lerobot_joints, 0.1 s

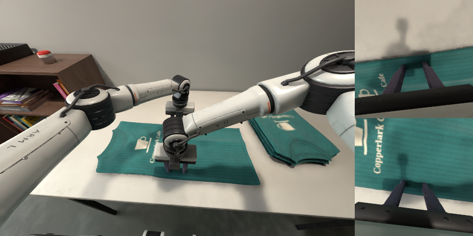R joints 100 4 -115 106 -89 65 100, 350 25 18, 5 0 -100, 1 -100 0, 52. L joints 83 1 -96 47 -89 84 -134, 562 25 18, -6 0 -100, 0 -100 0, 52. Torso joints 335. Base. Camera 151 6 508, 71 5 -70, 7 -100 0
{"right_j1.pos": 100.2, "right_j2.pos": 4.0, "right_j3.pos": -115.0, "right_j4.pos": 105.8, "right_j5.pos": -89.4, "right_j6.pos": 64.7, "right_j7.pos": 99.6, "right_grip.pos": 41, "left_j1.pos": 83.3, "left_j2.pos": 0.8, "left_j3.pos": -95.6, "left_j4.pos": 47.0, "left_j5.pos": -88.7, "left_j6.pos": 83.6, "left_j7.pos": -133.5, "left_grip.pos": 41, "t1.pos": 335.4, "forward.pos": 0.0, "left.pos": 0.0, "turn_left.pos": 0.0}

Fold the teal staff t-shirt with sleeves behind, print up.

{"right_j1.pos": 100.2, "right_j2.pos": 4.1, "right_j3.pos": -115.0, "right_j4.pos": 105.7, "right_j5.pos": -89.4, "right_j6.pos": 64.7, "right_j7.pos": 99.6, "right_grip.pos": 41, "left_j1.pos": 83.3, "left_j2.pos": 0.8, "left_j3.pos": -95.6, "left_j4.pos": 46.9, "left_j5.pos": -88.7, "left_j6.pos": 83.5, "left_j7.pos": -133.5, "left_grip.pos": 38, "t1.pos": 335.3, "forward.pos": 0.1, "left.pos": 0.0, "turn_left.pos": 0.0}
